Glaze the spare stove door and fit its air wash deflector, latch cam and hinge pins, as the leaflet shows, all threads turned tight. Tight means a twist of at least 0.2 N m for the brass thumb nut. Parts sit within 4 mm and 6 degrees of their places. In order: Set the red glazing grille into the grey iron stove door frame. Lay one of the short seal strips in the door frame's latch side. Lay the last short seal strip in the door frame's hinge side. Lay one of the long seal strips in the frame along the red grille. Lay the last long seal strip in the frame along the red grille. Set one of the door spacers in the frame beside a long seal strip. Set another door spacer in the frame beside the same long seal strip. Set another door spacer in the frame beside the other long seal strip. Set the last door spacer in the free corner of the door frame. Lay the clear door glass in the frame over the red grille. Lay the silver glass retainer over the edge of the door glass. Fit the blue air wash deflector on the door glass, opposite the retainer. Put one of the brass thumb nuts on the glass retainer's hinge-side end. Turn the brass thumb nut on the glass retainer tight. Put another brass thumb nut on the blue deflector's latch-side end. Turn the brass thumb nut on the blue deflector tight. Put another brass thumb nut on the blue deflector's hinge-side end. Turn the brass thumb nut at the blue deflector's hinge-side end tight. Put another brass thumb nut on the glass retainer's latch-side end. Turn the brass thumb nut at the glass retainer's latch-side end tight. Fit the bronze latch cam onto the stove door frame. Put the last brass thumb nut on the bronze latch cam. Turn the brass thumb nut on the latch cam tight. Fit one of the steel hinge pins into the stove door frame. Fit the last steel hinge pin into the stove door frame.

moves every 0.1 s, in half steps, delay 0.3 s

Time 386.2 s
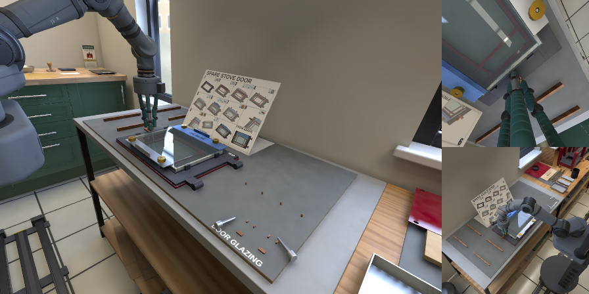C525 R430581466500600500418500443023e409474422

R500502498500590500510
R500500498500516500509
R500500500500436500500
R502500502500396500500
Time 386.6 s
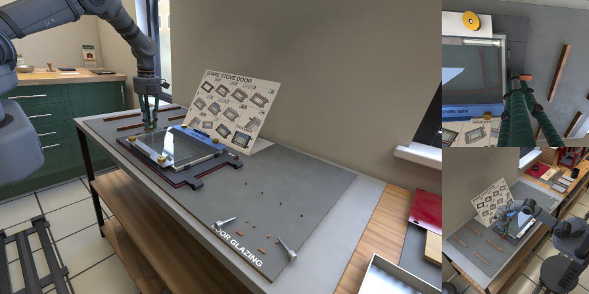C525 R430581466500600500400500507023e409475422

R500500500500388500500
R500500500500388500500
R500500500500388500500
R500500500500388500500
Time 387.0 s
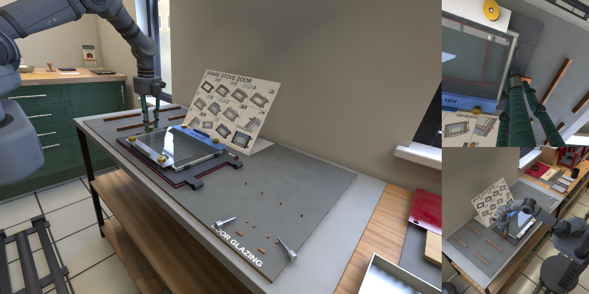C525 R430581466500600500412500453033e410474423

R500500500500388500500
R500500502500390502500
R500500502500388502500e508496501
R500500500500388500500
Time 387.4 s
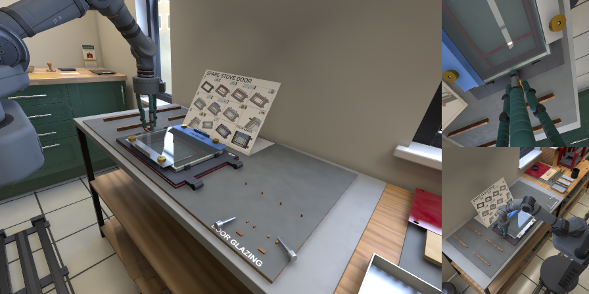C525 R430581466501600500475500403032e411472423

R498500500500390500500
R500500500500390500500
R502500500500388500500
R500498500500390500500
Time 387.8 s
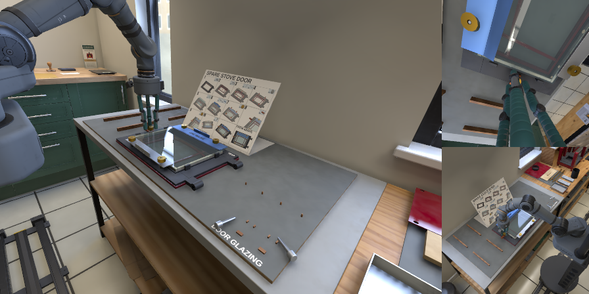C525 R430581466500600500555500416033e413470424

R498500500498390500500
R500500500498388500500
R502500500500388502500
R502500500500390502500
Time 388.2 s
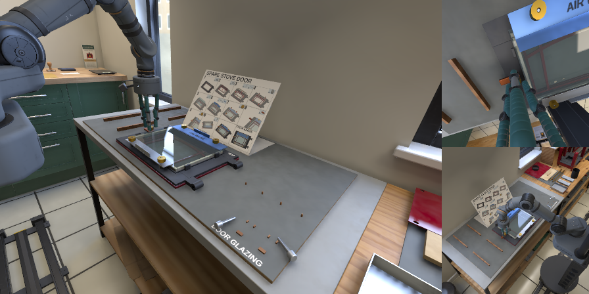C525 R430581466500600500599500483032e415469424

R500500500500390500500
R498500500500388500500
R500500500500388500500e502500500
R502500500500388500500
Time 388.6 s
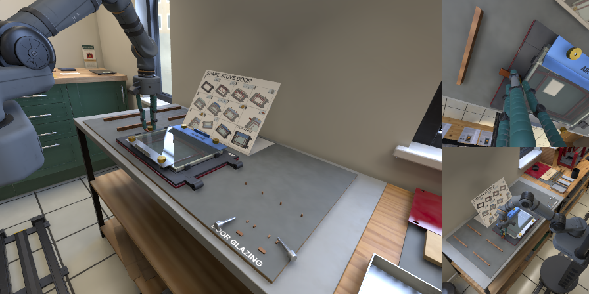C525 R430581466500600500579500562032e417468425

R498500500500390500500
R500500500500388500500
R502500500500388500500
R500500500500390500500
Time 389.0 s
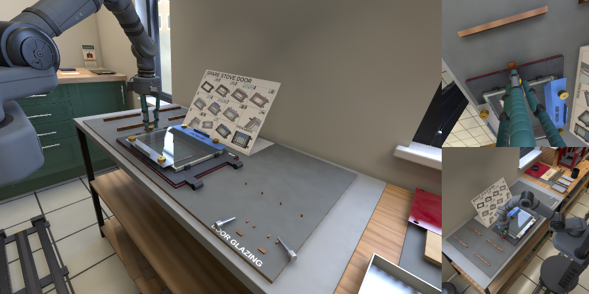C525 R430581466500600500508500600032e418467425

R500500500500396500500
R500500500500434500500
R500500500500476500500
hold
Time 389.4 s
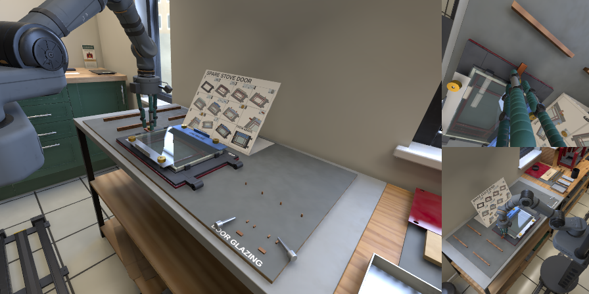C525 R430581466500600500433500574033e420467424

hold
R500500500500546500484
R500500500500592500500
R500500500500610500500
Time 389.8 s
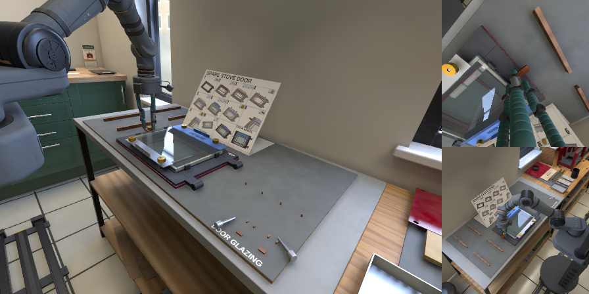C525 R430581466500600500425500567033e420467424

R500500500500612500500
R498500500500612500500
R498500498500610500500
R498500498500610500500e486504501
